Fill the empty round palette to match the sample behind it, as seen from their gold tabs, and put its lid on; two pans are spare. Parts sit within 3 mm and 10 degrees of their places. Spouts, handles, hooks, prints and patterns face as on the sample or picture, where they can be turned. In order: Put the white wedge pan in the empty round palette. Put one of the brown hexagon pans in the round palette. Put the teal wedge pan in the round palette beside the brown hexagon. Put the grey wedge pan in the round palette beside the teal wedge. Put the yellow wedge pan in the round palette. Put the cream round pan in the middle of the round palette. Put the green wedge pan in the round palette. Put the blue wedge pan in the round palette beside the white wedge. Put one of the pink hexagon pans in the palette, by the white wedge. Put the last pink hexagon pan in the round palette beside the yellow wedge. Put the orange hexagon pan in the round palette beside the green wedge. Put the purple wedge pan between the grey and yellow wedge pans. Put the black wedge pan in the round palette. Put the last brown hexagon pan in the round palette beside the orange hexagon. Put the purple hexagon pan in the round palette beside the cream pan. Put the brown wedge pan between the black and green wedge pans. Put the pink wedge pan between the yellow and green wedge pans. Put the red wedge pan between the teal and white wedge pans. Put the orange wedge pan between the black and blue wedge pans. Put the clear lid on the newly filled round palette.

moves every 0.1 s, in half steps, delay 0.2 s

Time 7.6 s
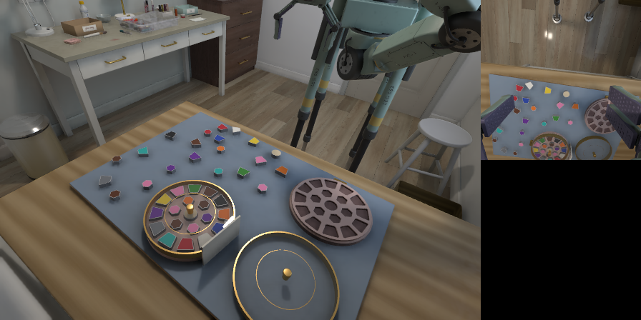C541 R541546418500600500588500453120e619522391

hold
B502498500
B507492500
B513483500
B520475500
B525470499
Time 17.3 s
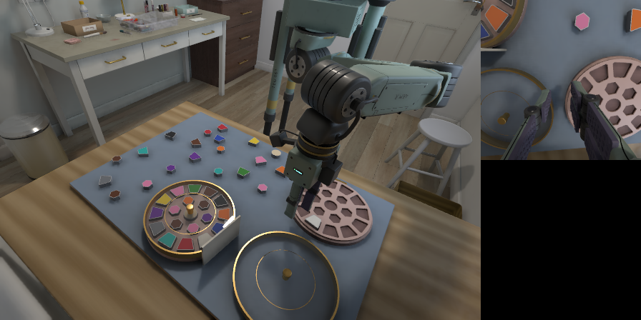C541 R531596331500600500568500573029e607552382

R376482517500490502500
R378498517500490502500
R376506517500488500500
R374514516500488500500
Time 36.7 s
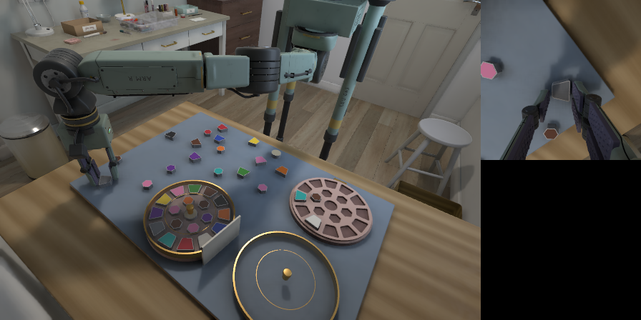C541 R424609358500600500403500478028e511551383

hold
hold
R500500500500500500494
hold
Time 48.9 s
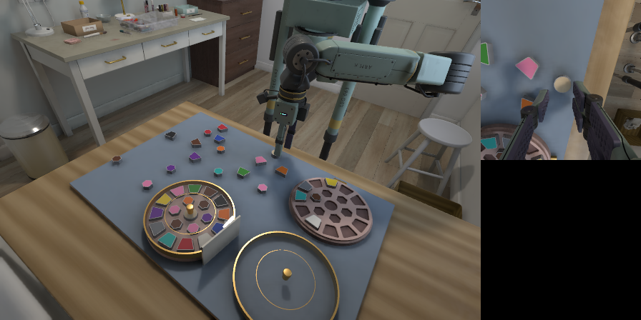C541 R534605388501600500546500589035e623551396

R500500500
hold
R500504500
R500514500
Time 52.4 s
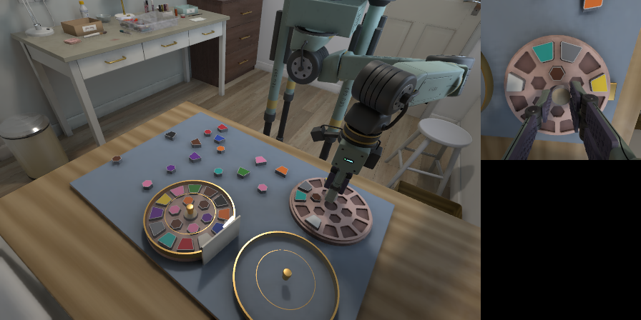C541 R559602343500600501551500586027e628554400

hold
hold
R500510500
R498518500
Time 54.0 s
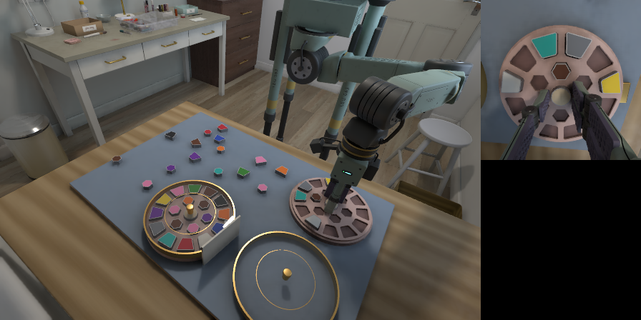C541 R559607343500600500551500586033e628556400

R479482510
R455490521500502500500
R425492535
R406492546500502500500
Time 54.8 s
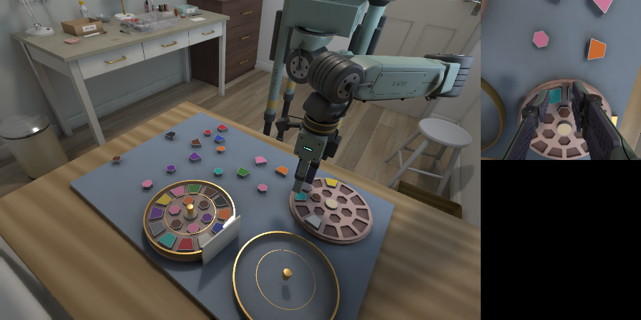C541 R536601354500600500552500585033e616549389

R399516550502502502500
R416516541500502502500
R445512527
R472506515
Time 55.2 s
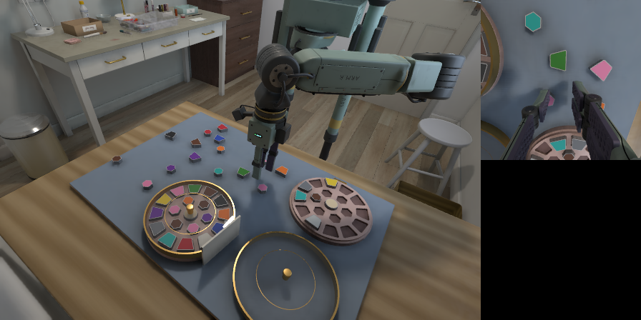C541 R516603364501600500553500585033e604548382

R489502506
hold
hold
hold
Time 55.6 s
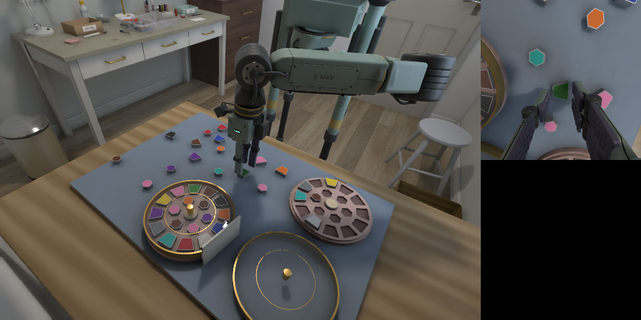C541 R508605368500600500554500584033e598547378

hold
R500508498
R500518498
R500520500
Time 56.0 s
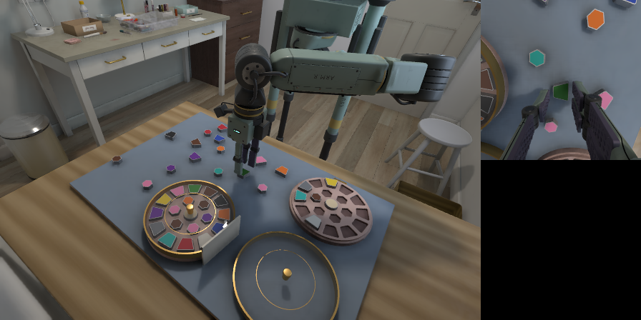C541 R508605368500600500554500584033e598547378

R502518500
R502510500
hold
hold
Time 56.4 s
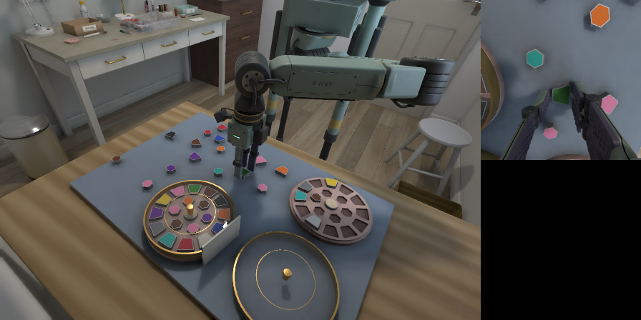C541 R508609368500600500554500584033e598549378

R500500500500500500487
hold
hold
hold
hold
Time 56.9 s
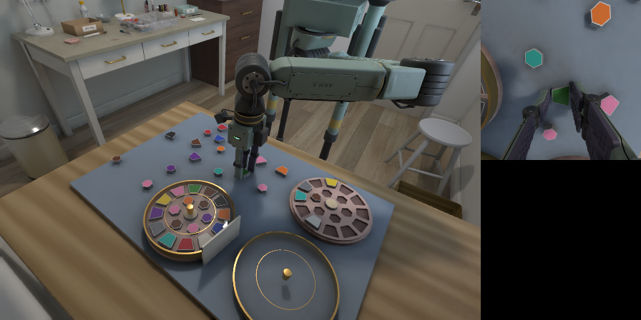C541 R508609368500600500554500584026e598549378

hold
R500500500500500500494
hold
R500490500
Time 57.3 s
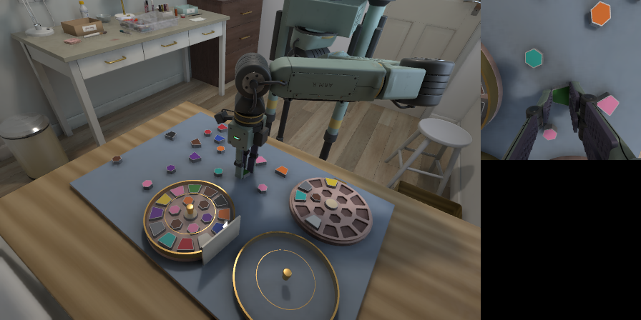C541 R508609368500600500554500584025e598549378

R500474500
R507468497500504500500
R520476492500508500500
R546480485500514500500
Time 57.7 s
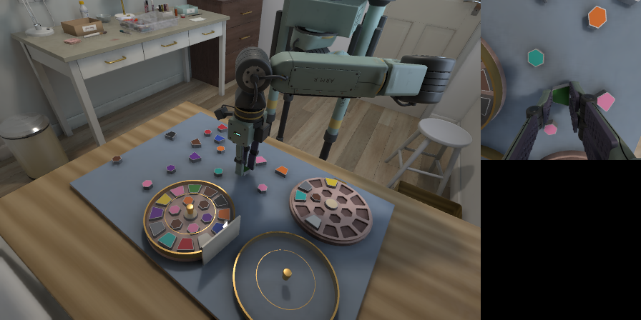C541 R508606368500600500554500584025e598548378

R581480476500524500500
R603480469502532500500
R614484465502536498500
R616490465500536498500
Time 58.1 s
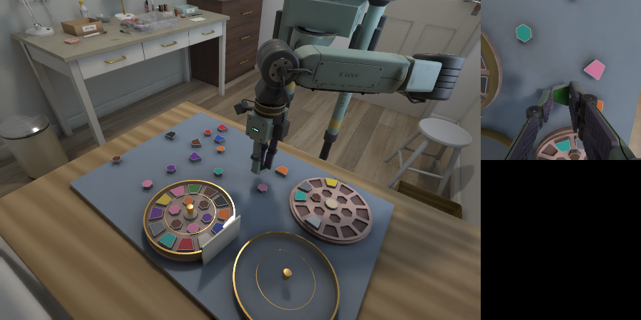C541 R521601364499600500566501576025e607548383

R616496465498536498500e568510564
R618500464498538498500e563492571
R614502465500536498500e552502562
R614504465500536500500e545514557
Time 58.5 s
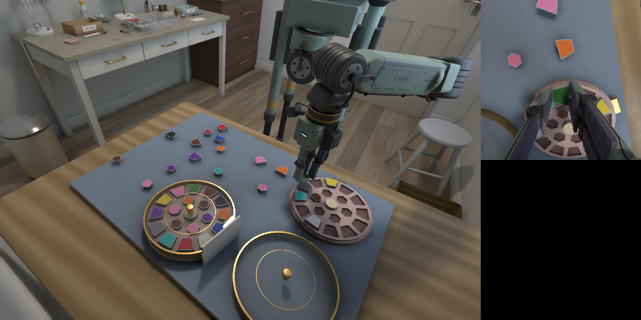C541 R549599355500600500585500552025e627552399

R611508466500536500500e539500557
R592512472498530498500e527490547
R561514482498520498500
R531512490500510498500
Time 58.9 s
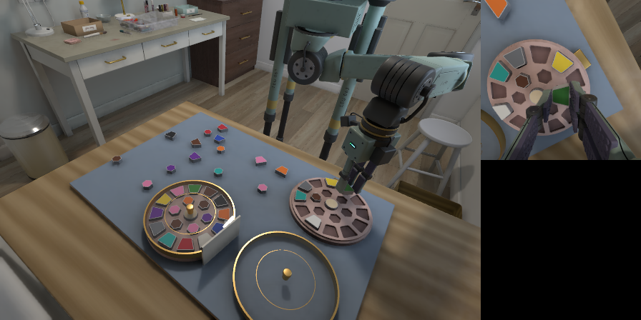C541 R570600349499600500595500531025e634554409

R511506496
hold
hold
hold
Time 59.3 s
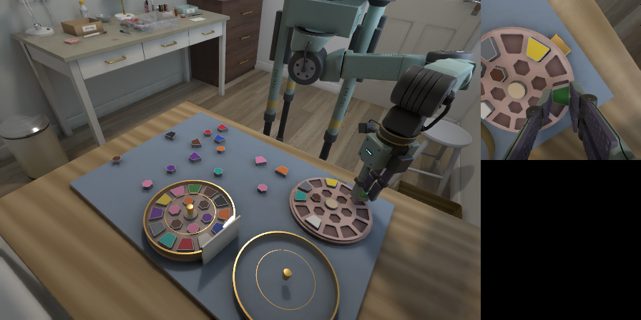C541 R576602347500600501597500525025e637554413

R500510500
R500518500
R500522500
R500518500
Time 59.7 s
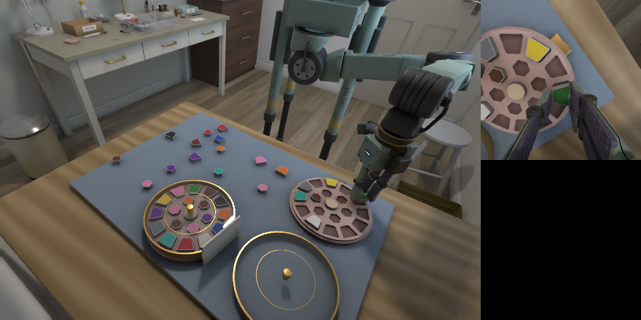C541 R576604347500600501597500525025e637555412

R500512500
hold
hold
R500502500500500500510
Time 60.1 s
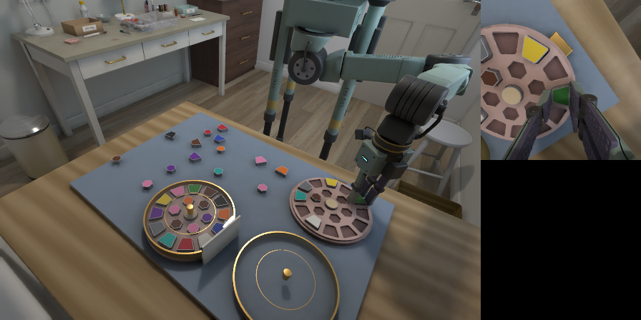C541 R576607347500600500597500525025e637556413

R500502500500500500508
hold
hold
R498492500
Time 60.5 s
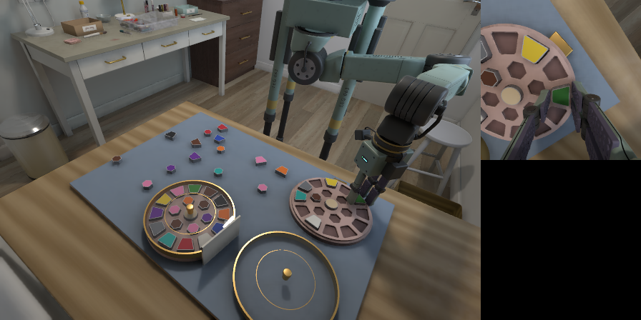C541 R576607347500600500597500525033e637557413

R498478500
R493474505
R481482514500496500500
R455490529500490500500
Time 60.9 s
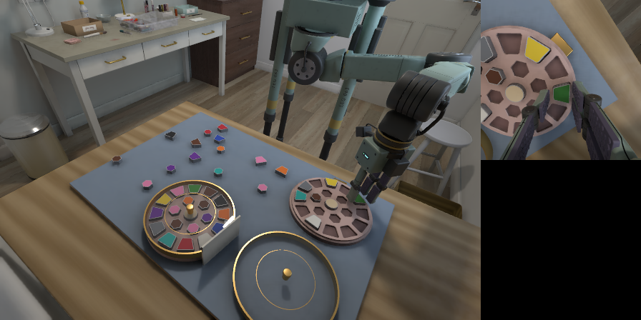C541 R576604347500600500597500525033e637555412

R425492547500482500500
R403494561500476500500
R398496566500476502500
R396498568500474502500
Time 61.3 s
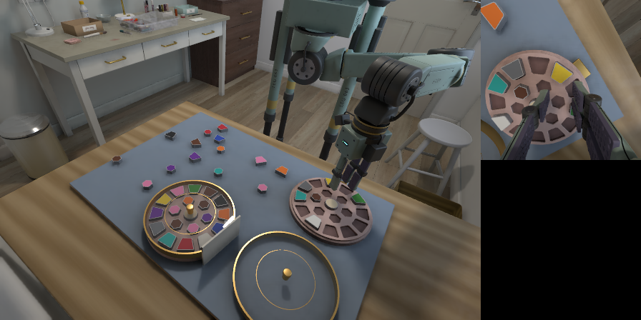C541 R564602355500600500594500534033e635552411

R393498569502474500500
R391500571502474500500
R394502567502474502500
R394506567502474502500e430490434
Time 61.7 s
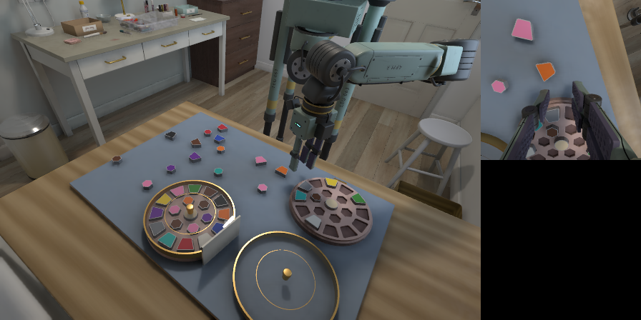C541 R541601370501600500585499552033e627546402

R393508569500476502500e417490431
R394508567500476502500e405500429
R394506567502474502500e394506430
R396510566502474502500e386502441
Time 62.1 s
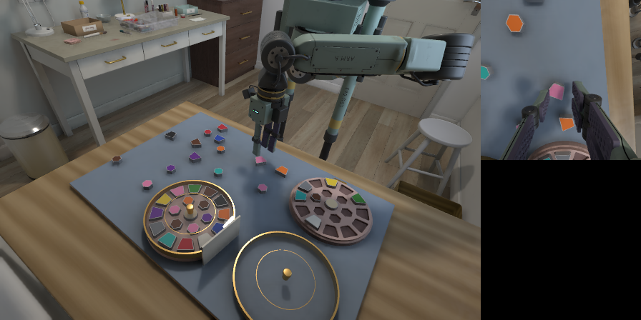C541 R518603385501600499574500567033e611540389

R398510564500476500500e381510444
R415508553500480502500e396508461
R443506535502486502500
R469504520502492502500
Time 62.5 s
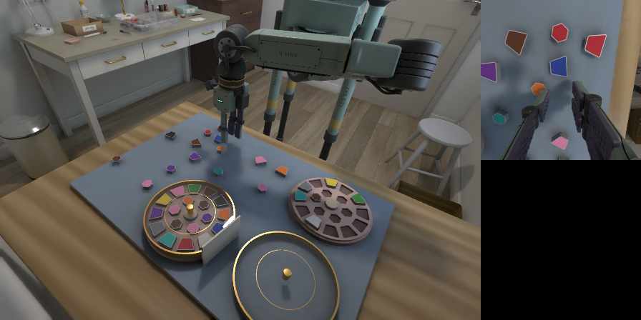C541 R494605401501600499559500581033e580541374

hold
hold
R500498498
hold
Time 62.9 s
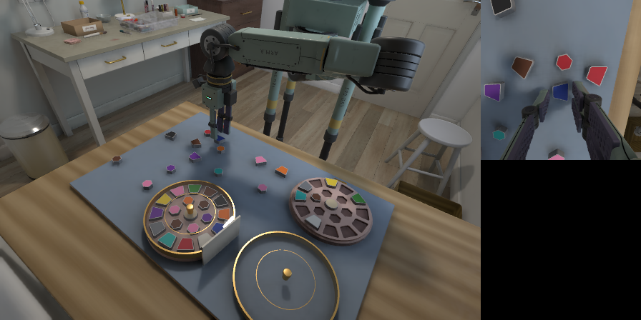C541 R490605404500600500556500583033e575541373

hold
R500510500
R500518500
R500520500
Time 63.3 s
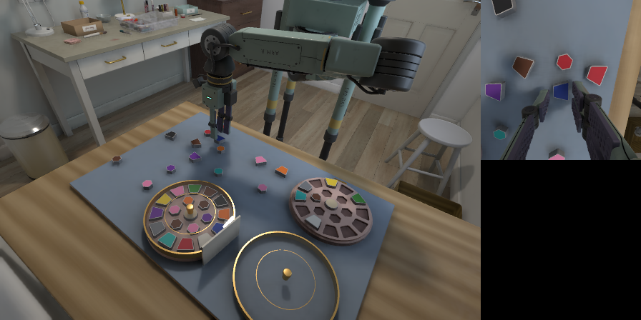C541 R490605403500600500556500583033e575541373

R500518500
R500510500
hold
hold
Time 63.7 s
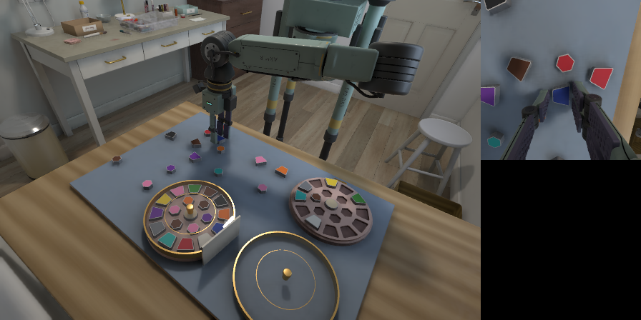C541 R490609403500600500556500583033e575542372

R500500500500500500487
hold
hold
hold
hold
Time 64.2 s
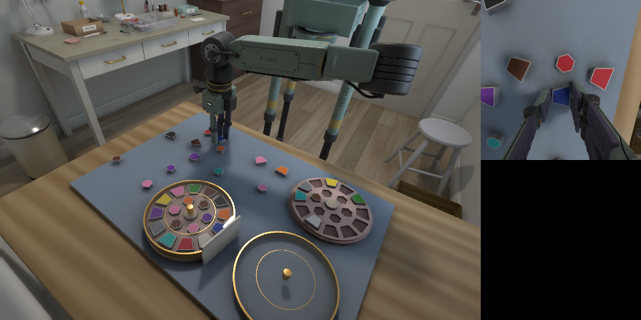C541 R490609403500600500556500583025e575542372

hold
R500498500500500500494
R500482500
R502468498500498500500
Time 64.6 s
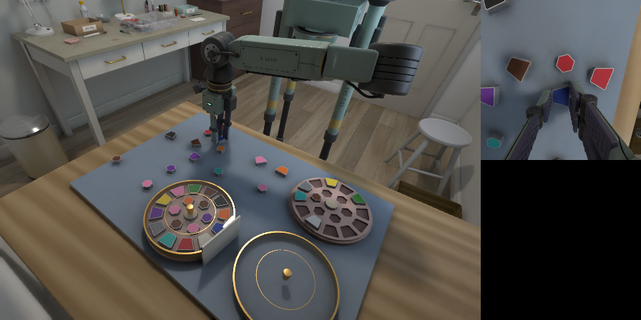C541 R490609403500600500556500583025e575542372

R508470490500488500500
R517482477500472500500e524510503
R536488457500444500500e550524505
R552488437500420500500
